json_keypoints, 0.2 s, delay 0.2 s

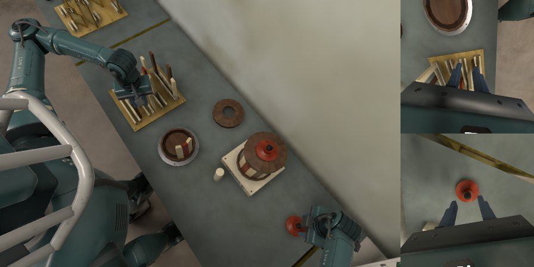R 548 -392 74, 0 0 -100, -84 -54 0, 47. L 325 271 182, 0 0 -100, -92 38 0, 26. Base. Camera 256 -169 871, 24 30 -93, 81 -58 2
{"right": {"points": [548.5, -392.5, 193.9, 576.3, -373.7, 73.9, 519.9, -410.2, 73.9]}, "left": {"points": [325.2, 271.8, 301.9, 303.8, 280.1, 181.8, 346.7, 262.4, 181.9]}, "base": [0.0, 0.0, 0.000]}

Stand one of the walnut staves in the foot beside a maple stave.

{"right": {"points": [548.6, -392.6, 193.7, 576.5, -373.8, 73.7, 520.1, -410.3, 73.7]}, "left": {"points": [309.5, 325.8, 289.7, 287.4, 332.4, 169.7, 331.7, 318.5, 169.8]}}
